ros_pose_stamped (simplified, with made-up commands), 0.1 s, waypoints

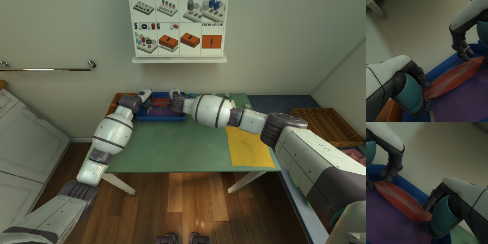R 844 63 56, 36 5 -93, 92 13 37, 31, tips 21 31 154, 29 82 155, 6 83 155. L 843 224 58, 37 -5 -93, -92 13 -37, 31, tips 21 -32 153, 30 -83 155, 6 -83 154. Base. Head 0 52. Camera 170 0 693, 61 0 -79, 0 -100 0
right_pose: {position: {x: 0.8444, y: 0.0628, z: 0.0559}, orientation: {x: 0.645, y: 0.741, z: 0.141, w: 0.123}}
right_gripper: {position: 0.0310}
right_thumb: {thumb_x: 0.0214, thumb_y: 0.0314, thumb_z: 0.1538}
right_index: {index_x: 0.0292, index_y: 0.0820, index_z: 0.1549}
right_middle: {middle_x: 0.0056, middle_y: 0.0835, middle_z: 0.1547}
left_pose: {position: {x: 0.8434, y: 0.2237, z: 0.0575}, orientation: {x: -0.645, y: 0.740, z: -0.143, w: 0.126}}
left_gripper: {position: 0.0306}
left_thumb: {thumb_x: 0.0212, thumb_y: -0.0321, thumb_z: 0.1534}
left_index: {index_x: 0.0300, index_y: -0.0833, index_z: 0.1547}
left_middle: {middle_x: 0.0058, middle_y: -0.0829, middle_z: 0.1544}
base: {forward: 0.0000, left: 0.0000, turn_left: 0.000}
head: {pan: -0.002, tilt: 0.909}

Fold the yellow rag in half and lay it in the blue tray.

right_pose: {position: {x: 0.8364, y: 0.0628, z: 0.0559}, orientation: {x: 0.643, y: 0.741, z: 0.145, w: 0.129}}
right_gripper: {position: 0.0365}
right_thumb: {thumb_x: 0.0213, thumb_y: 0.0298, thumb_z: 0.1529}
right_index: {index_x: 0.0294, index_y: 0.0861, index_z: 0.1550}
right_middle: {middle_x: 0.0056, middle_y: 0.0877, middle_z: 0.1547}
left_pose: {position: {x: 0.8354, y: 0.2237, z: 0.0575}, orientation: {x: -0.645, y: 0.740, z: -0.143, w: 0.125}}
left_gripper: {position: 0.0367}
left_thumb: {thumb_x: 0.0213, thumb_y: -0.0297, thumb_z: 0.1535}
left_index: {index_x: 0.0301, index_y: -0.0869, index_z: 0.1543}
left_middle: {middle_x: 0.0058, middle_y: -0.0861, middle_z: 0.1545}
base: {forward: -0.0001, left: -0.0002, turn_left: 0.000}
